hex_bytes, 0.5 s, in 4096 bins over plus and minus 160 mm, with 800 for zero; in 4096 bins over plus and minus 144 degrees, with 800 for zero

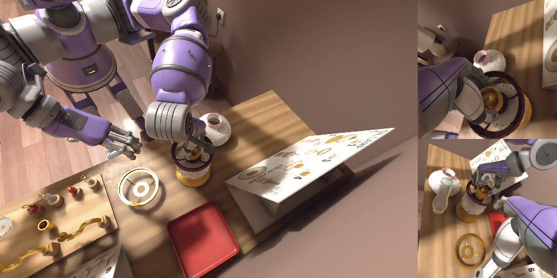R -225 440 238, 0 100 0, 99 0 -10, 96, tips 14 -34 108, 21 128 108, 4 129 108, -13 123 110. L -12 501 268, -6 98 -16, -36 -18 -92, 42, tips 14 -17 124, 24 -75 125, 6 -75 125, -11 -43 56. Camera 672, 6 85 52, 100 -7 0

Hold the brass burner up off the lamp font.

80080080080080080000080C8178098017D981D7FF7F98167FA7EF81580D7DD6698017FA83FB67800800800800800800800800800800800800
